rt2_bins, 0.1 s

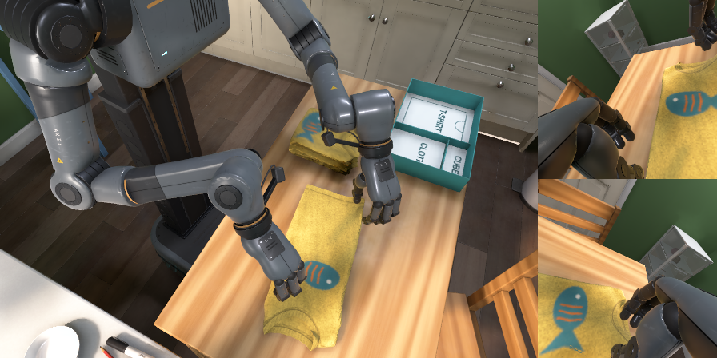R 502 -228 915, -4 2 -100, 96 -29 -4, 33, tips 17 22 123, 26 71 125, 6 72 125, -15 71 121. L 573 -6 912, -10 1 -99, -84 53 9, 32, tips 17 -22 124, 26 -71 125, 6 -71 125, -15 -71 121. Base. Camera 626 -442 1541, -34 49 -80, 83 56 -1

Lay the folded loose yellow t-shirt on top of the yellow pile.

0 124 133 125 129 127 117 169 128 128 128 128 128 128 128 128 128 128 128 128 129 123 125 127 127 115 169 128 128 128 128 128 128 128 128 128 128 128 128 128 128 128
